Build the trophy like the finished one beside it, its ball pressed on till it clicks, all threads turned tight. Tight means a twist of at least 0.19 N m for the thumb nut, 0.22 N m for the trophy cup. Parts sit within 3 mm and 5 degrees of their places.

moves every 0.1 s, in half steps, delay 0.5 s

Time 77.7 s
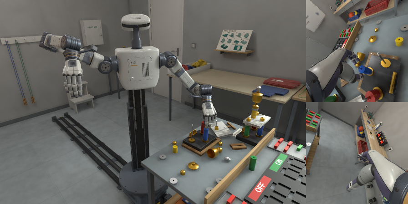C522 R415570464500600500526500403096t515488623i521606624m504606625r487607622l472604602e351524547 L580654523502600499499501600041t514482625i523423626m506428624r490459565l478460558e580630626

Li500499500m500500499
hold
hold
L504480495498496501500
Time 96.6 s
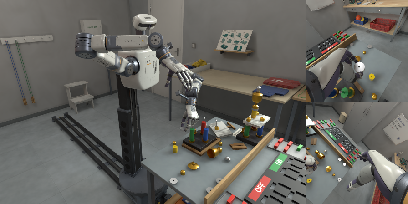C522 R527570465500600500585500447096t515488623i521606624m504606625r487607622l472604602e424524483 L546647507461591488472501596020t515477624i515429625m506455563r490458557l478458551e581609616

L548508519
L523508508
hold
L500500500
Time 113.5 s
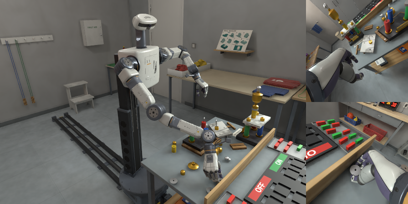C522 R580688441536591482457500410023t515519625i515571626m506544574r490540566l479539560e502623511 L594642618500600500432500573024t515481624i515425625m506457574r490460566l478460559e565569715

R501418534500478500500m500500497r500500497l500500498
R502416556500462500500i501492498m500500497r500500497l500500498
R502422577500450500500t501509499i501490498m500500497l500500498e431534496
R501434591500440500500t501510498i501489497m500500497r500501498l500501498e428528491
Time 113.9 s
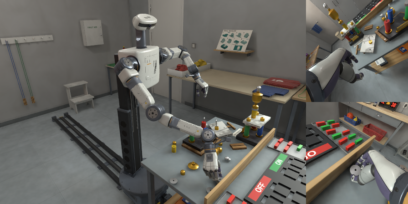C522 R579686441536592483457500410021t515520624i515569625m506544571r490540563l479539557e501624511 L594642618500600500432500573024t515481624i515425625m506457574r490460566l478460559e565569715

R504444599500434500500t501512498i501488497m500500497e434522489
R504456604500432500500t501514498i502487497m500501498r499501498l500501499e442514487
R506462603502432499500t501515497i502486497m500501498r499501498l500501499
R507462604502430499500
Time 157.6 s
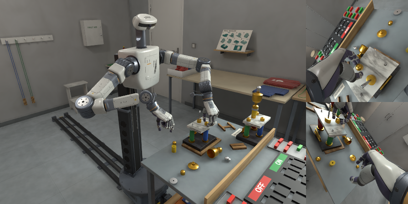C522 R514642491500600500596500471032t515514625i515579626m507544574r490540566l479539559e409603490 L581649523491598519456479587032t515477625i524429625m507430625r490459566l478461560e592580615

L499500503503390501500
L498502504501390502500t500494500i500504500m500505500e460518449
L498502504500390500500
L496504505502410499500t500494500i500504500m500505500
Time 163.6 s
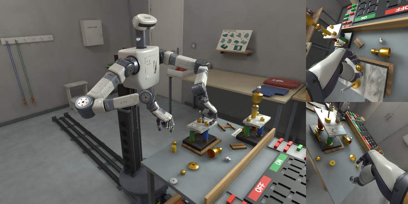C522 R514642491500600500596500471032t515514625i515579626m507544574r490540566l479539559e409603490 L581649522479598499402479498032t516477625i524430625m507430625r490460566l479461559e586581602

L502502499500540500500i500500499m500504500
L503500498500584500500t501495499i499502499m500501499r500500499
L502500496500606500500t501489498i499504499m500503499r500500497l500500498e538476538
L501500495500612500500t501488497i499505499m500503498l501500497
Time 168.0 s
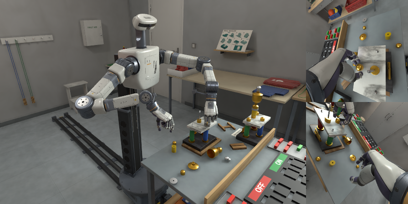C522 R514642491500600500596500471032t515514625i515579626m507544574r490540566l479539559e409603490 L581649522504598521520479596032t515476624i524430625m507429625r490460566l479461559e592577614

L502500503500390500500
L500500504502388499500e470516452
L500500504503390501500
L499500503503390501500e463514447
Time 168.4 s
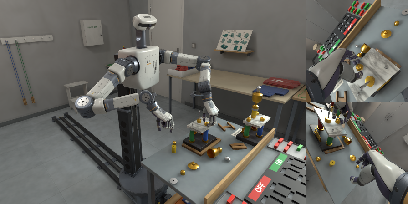C522 R514642491500600500596500471032t515514625i515579626m507544574r490540566l479539559e409603490 L581649523488598518446479581032t515476624i524430625m507429625r490460566l479461559e592576613

L498502504501390502500t500496500i500505500m500505500
L497502502502390499500
L498504504502398499500t500496500i500505500m500505500
L497504502502436499500t500496500i500505500m500505500
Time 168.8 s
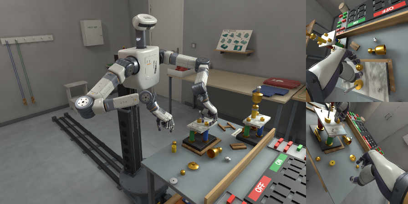C522 R514642491500600500596500471032t515514625i515579626m507544574r490540566l479539559e409603490 L581649523480598505406479527032t515476624i524430625m507429625r490460566l479461559e588578605

L498502501500484500500i500505500m500505500e495500496
L502500499498542501500t500501500i500505500m500505500
L503500498498586501500t500497499i499502499m500501499e532480532
L502502496500606500500t501491498i499504498m499503498r500500498l500500499
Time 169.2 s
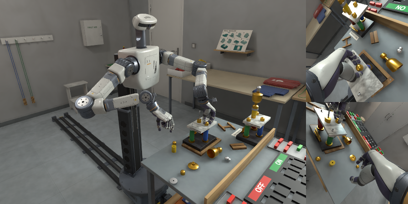C522 R514642491500600500596500471032t515514625i515579626m507544574r490540566l479539559e409603490 L581649523483598488421479443026t515474624i524433625m507433625r490460566l479461559e580583595

L501500495500610500500t501485496i499506498m499504498r500500497l501500497e536470539
L500500496500608500500t501485496i499507498
L500500496498610501500i499508498m500506498r500500497
L500500496498610501500r500500497l500500498e532484551
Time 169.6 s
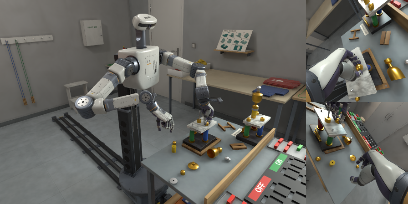C522 R514642491500600500596500471032t515514625i515579626m507544574r490540566l479539559e409603490 L581650523485598485431479431020t515472624i524437626m507437626r490460566l479461559e578584593

L498500497498608501500l500500498
L495500496500610500500r500500497l500500498
L495500496500606500500r500500497l500499498e515494531
L495500499498602501500e511488519
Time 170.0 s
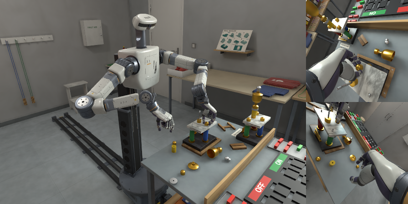C522 R514642491500600500596500471032t515514625i515579626m507544574r490540566l479539559e409603490 L581650523479598501402479500018t515471624i524437625m506437625r490460563l479460557e586579602

L496500500498596501500r499499498l500499498
L496500500498592501500e503504510
L496500500498590501500
L496500500500592500500r500499499l500499498
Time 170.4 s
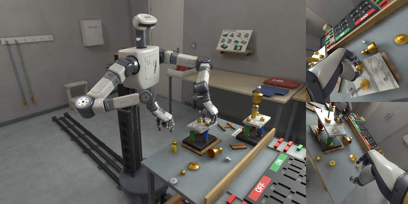C522 R514642491500600500596500471032t515514625i515579626m507544574r490540566l479539559e409603490 L581650522485598516433478571018t515471624i524437625m506437625r491460560l479460555e591576611

L497500502500594500500
L497500502500596500500
L498500504498602501500t500487496r500499499e476520458
L496500505498608501500
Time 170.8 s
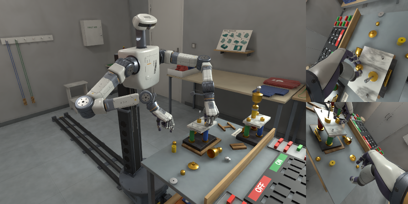C522 R514642491500600500596500471032t515514625i515579626m507544574r490540566l479539559e409603490 L581650522499598521496479598018t515470624i524437626m506437625r490459558l479459552e593575614

L498500504499610498500
L498500504499606498500t501490498i499507498m500506498r500499500
L499500503500570500500t501496499i500502499m500502499
L498500501501528502500t500501500i500499500m500499500r500501500
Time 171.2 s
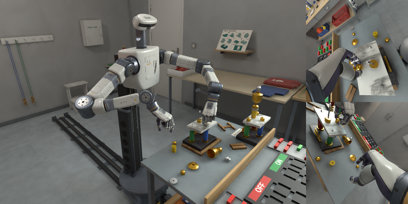C522 R514642491500600500596500471032t515514625i515579626m507544574r490540566l479539559e409603490 L581650522512598518558479579018t515470624i524437626m506437625r490459557l478458551e590581611

L501500502500506500500t500502500i500496500m500496500r500501500
Lt500504500i500494500m500494500e502492499
Lt500505500i500493500m500493500r500501502l500500503
Lr500501506l500501503
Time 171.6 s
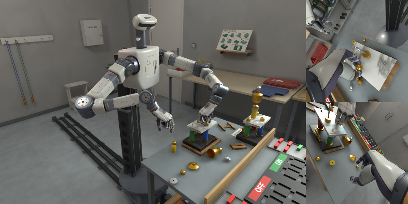C522 R514642491500600500596500471032t515514625i515579626m507544574r490540566l479539559e409603490 L581650522520598505595479524018t514470624i524437626m506437625r490458556l478458551e583584599

Lt500502500r500501505l501502506
Ll500501503
L500500500500494500500r500500502
L501498497500460500500r500500502l500500502
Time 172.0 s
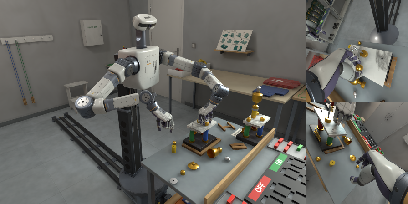C522 R514642491500600500596500471032t515514625i515579626m507544574r490540566l479539559e409603490 L580650523520598501598480502022t514473624i524435625m506435625r490458556l478458551e581583597

L502496496500418500500
L504498495500394500500r500500502e540494562
L505500497500392500500r500500502l500500502
L503500498500394500500i500501500r500500502
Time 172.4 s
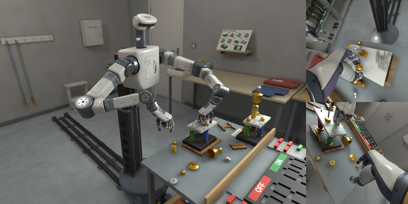C522 R514642491500600500596500471032t515514625i515579626m507544574r490540566l479539559e409603490 L580650523520598501598480503033t514477624i524429625m506429625r490460561l479460556e581583597

L501500497500402500500r500500502e525472539
L501500497500406500500l501501501
L503500498500406500500
L504500500500406500500e506490510
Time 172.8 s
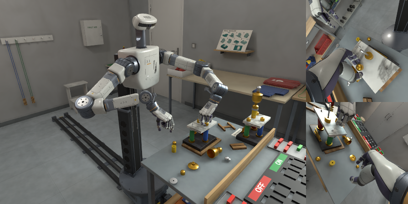C522 R514642491500600500596500471032t515514625i515579626m507544574r490540566l479539559e409603490 L581649522518598511585479549033t514477624i524429625m506429625r490460564l478460557e587583605

L503500501500404500500e501512511
L503500501500400500500
L503500501500394500500
L503500501500392500500
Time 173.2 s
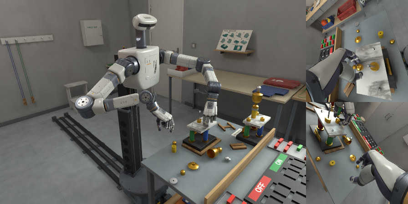C522 R514642491500600500596500471032t515514625i515579626m507544574r490540566l479539559e409603490 L581649522507598520531479593032t514477624i524430625m506429625r490460566l478460559e592577613

L503500501500388500500e481508463
L504500502502390499500
L502500503502388499500
L500502504502390499500e467516450
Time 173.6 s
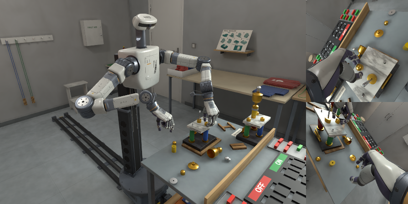C522 R514642491500600500596500471032t515514625i515579626m507544574r490540566l479539559e409603490 L581649522492598520463479590032t514477624i524430625m506429625r490460566l479461560e592577614

L498500504500390500500
L498500504501392502500t501496500i500505500m500505500
L496502505501388502500e459522452
L496504505503396501500t501496500i500505500m500505500
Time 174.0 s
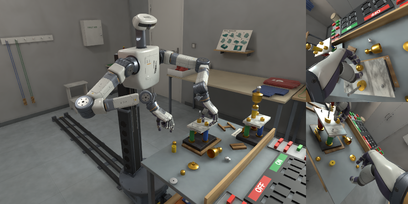C522 R514642491500600500596500471032t515514625i515579626m507544574r490540566l479539559e409603490 L582649522480598507409479537032t514477624i524430625m506429625r490460566l479461560e589579607

L498504501502434499500t500497500i500506500m500505500
L500504500502484499500t500497500i500505500m500505500
L502500499500542500500t500497500i499506500m500505500
L502500496498586501500i499502499m500501499e533478530
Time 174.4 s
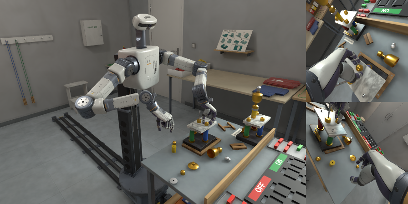C522 R514642491500600500596500471032t515514625i515579626m507544574r490540566l479539559e409603490 L582649522481598491411479460031t514477624i524431625m506430625r490460566l479461560e582584598

L502500496498604501500t500492498i499504498m500503498r500500498l500500498
L500500496500610500500t501487496i499506497m500505497r500500497l500500497
L500500496500610500500t501486496i499507498l501500497e537478548
L500500496500610500500t500486496i499508498m500507498r500500497l501500497
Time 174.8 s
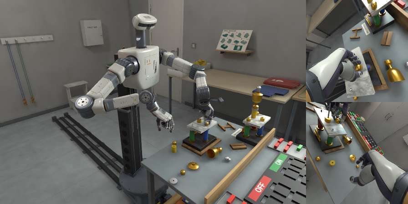C522 R514642491500600500596500471032t515514625i515579626m507544574r490540566l479539559e409603490 L581650523487598484440479422021t515473624i524437626m506436626r490460566l479461560e576587592

L501500497500610500500r500500497
L499500498498610501500l500500498e529484546
L498500497498610501500r500500497l500500498
L497500499498608501500
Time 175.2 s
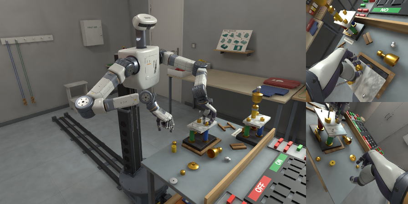C522 R514642491500600500596500471032t515514625i515579626m507544574r490540566l479539559e409603490 L581650522479598496404479480019t516472624i524438625m506437625r490460565l479461558e583583600

L497500499500602500500r499500497l500499498e511494524
L497500499500598500500e506490510
L498500501498594501500
L498500501499592503500r500499498l500499499
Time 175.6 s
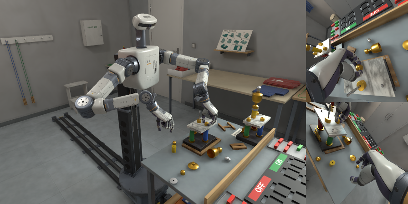C522 R514642491500600500596500471032t515514625i515579626m507544574r490540566l479539559e409603490 L581650522482598511414479547018t516471624i524438625m506437625r491460561l479461555e590579609

L498500501501592502500
L499500503500592500500e487520477
L499500503500596500500r500498499l500499499
L499500503501602502500
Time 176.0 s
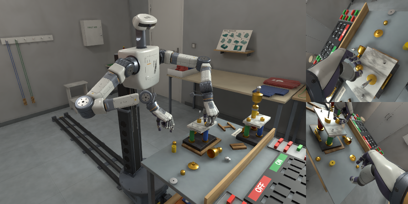C522 R514642491500600500596500471032t515514625i515579626m507544574r490540566l479539559e409603490 L581650522496598521481479596018t516471624i524438626m506438625r490460558l479460553e592577614

L499500503501606502500
L502500503501608502500e462502437
L502500503501602502500t499490498i499506498m500505498
L501500502503566501500t500497499i499502499m500502499
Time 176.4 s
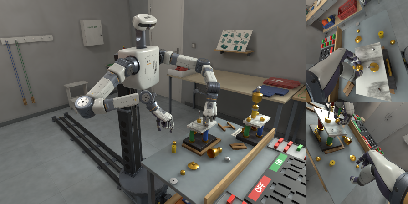C522 R514642491500600500596500471032t515514625i515579626m507544574r490540566l479539559e409603490 L581650522510598519545479587018t516471624i524438626m506437626r490459557l478459552e591581613

L502500499503526501500t500502500i500499500m500499500
Lt500503500i500497500m500497500
Lt499505500i500496500m500495500
L500500500500498500500t499506500i499493499m500492499r500500503l500502504
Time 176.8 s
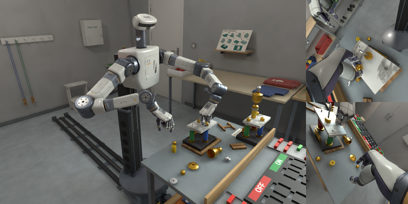C522 R514642491500600500596500471032t515514625i515579626m507544574r490540566l479539559e409603490 L580650522520598506593479531018t516471624i525438626m506437626r490458556l478458551e585584602

Lt499503500i499493499m500494499r500501504l500501503
Li499497500m500497500r500502507l501502506
Lr500500504l501500503
Lr500500504l500500503
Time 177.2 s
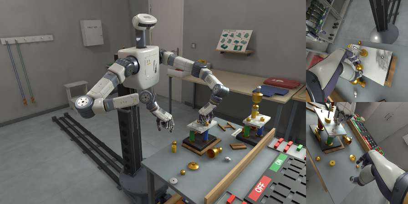C522 R514642491500600500596500471032t515514625i515579626m507544574r490540566l479539559e409603490 L581650522521598500598479502022t517472624i525435626m506436626r490458556l478458551e581584596

Li500501500m500501500r500500502l500500502
L498500501r500500502
Lr500500502
Lr500501502l501500501
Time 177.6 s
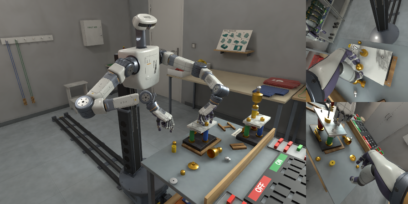C522 R514642491500600500596500471032t515514625i515579626m507544574r490540566l479539559e409603490 L581650522521598500598479503033t516477624i524428625m506429625r490459560l478460555e581584597

hold
hold
L501498497500456500500l500501501
L502496496502410499500e536496551
L503498498500390500500
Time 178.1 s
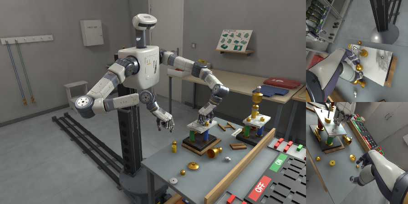C522 R514642491500600500596500471032t515514625i515579626m507544574r490540566l479539559e409603490 L581650522521598501598479503032t516477624i524429625m506430625r490459565l478460558e581584597

L503500498500390500500
L503500498500396500500e530480548
L502498496500402500500
L501500497498406501500
L502500499498406501500
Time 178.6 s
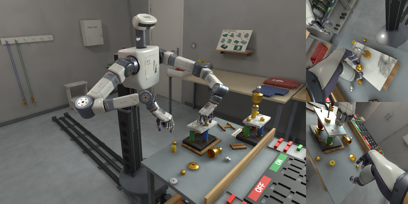C522 R514642491500600500596500471032t515514625i515579626m507544574r490540566l479539559e409603490 L581650522520598505595479523032t516477624i524429625m506430625r490460566l479461559e585584602

L503500501500408500500
L503500501500408500500
L503500501500404500500
L504500500500398500500
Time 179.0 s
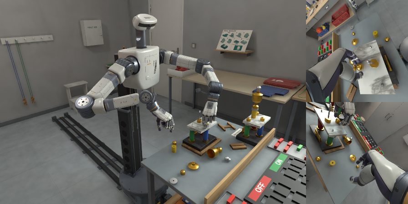C522 R514642491500600500596500471032t515514625i515579626m507544574r490540566l479539559e409603490 L581649522511598519551478583032t516477624i524429625m506430625r490460566l479461560e591580612

L503500501500392500500
L501500502500390500500
L502500503502388499500
L502500503502388499500e470510448
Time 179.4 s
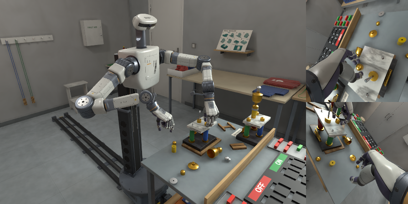C522 R514642491500600500596500471032t515514625i515579626m507544574r490540566l479539559e409603490 L581650522495598521479479595032t516477624i524429625m506430625r490460566l479461560e593575614

L499500503502390499500
L499500503500390500500
L498502504501388502500t499496500i500505500m500505500e461524451
L497504506501388502500
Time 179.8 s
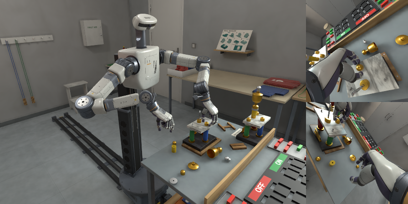C522 R514642491500600500596500471032t515514625i515579626m507544574r490540566l479539559e409603490 L581649522482598511419479555032t516477624i524429625m506430625r490460566l479461560e590577609

L496504505502398499500i500505500m500505500
L497504502502436499500t500497500i500506500m500505500
L499502498500484500500t500497500i500505500m500505500
L502500499500542500500t500499500i500506500m500505500e515486514
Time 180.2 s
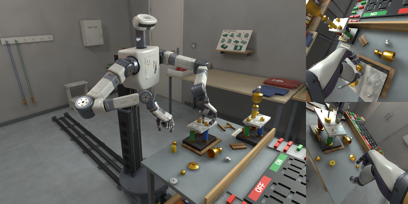C522 R514642491500600500596500471032t515514625i515579626m507544574r490540566l479539559e409603490 L582649522480598495404479479032t516477624i524429625m506430625r490460566l479461560e584580599

L503500498500586500500t501498500i500502499m500502499
L502500496500606500500t501493498i499504498m500503498r500500498l500499498
L501500495501610502500t501486496i499506497m500505497r500500497l501500497e538474543
L500500496500608500500t500486496
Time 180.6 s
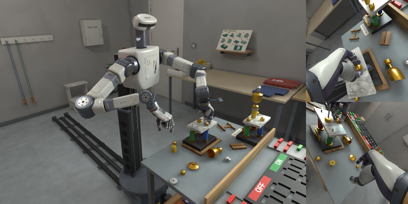C522 R514642491500600500596500471032t515514625i515579626m507544574r490540566l479539559e409603490 L581650523487598484439480423022t515473624i524435626m506435625r490460566l479461560e577585592

L500500496498608501500t500486496i499508498m500506497r500500497l501499497
L500500496498610501500m500507497r500500497l501500497e532484551
L498500497500612500500
L496500498500612500500r500500497l500500498e522484538
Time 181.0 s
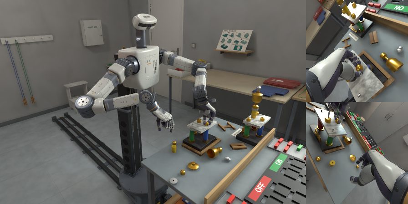C522 R514642491500600500596500471032t515514625i515579626m507544574r490540566l479539559e409603490 L581650523481598492410480462020t516473624i524437625m506438625r490460566l479461559e582582597

L496500498500608500500
L497500499498600501500r500500497l500500498e512494525
L497500499499596503500e507494517
L497500499500592500500r499499498l500499498
